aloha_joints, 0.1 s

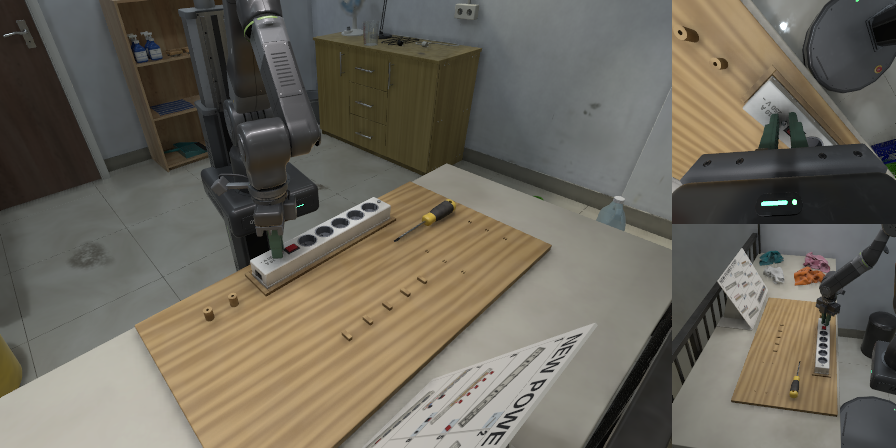R joints 6 30 108 0 41 113, 426 -107 73, 0 0 -100, -88 48 0, 14. Torso joints 424. Base. Camera 1012 -306 556, -71 41 -58, 52 86 -3
[0.111, 0.532, 1.891, -0.003, 0.718, 1.964, 0.13, 0.424, 0.000, 0.000, 0.000]

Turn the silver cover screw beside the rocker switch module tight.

[0.111, 0.536, 1.886, -0.003, 0.719, 1.746, 0.13, 0.424, 0.000, 0.000, 0.000]
